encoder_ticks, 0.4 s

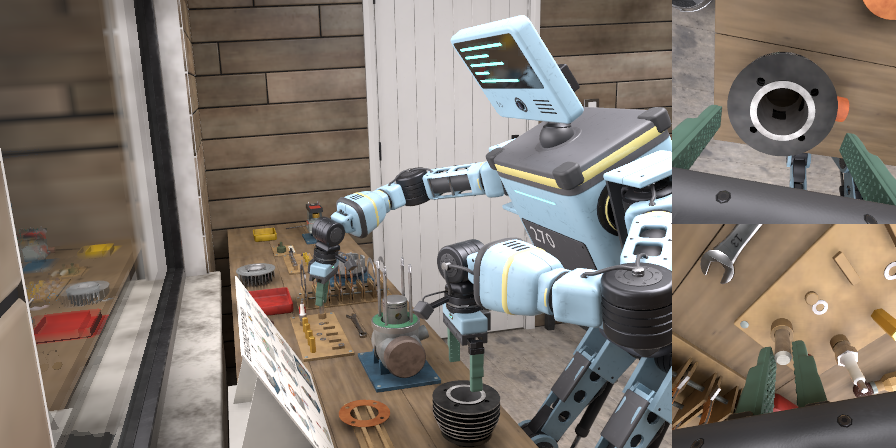R joints 103 57 -93 79 76 -69 57, 577 -444 63, 14 -10 -98, 52 85 -1, 17. L joints 100 52 -81 121 79 -92 -116, 424 224 141, 0 0 -100, -7 -100 0, 110. Torso joints 405. Base. Camera 840 1206 672, -18 -96 -23, -98 20 -6
3216,2693,992,2948,2913,1263,2702,17,3185,2645,1129,3428,2950,1006,725,110,405,0,0,2048

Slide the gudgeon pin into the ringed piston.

3230,2702,1000,2963,2916,1241,2703,0,3185,2645,1129,3429,2950,1007,725,110,405,0,0,2048
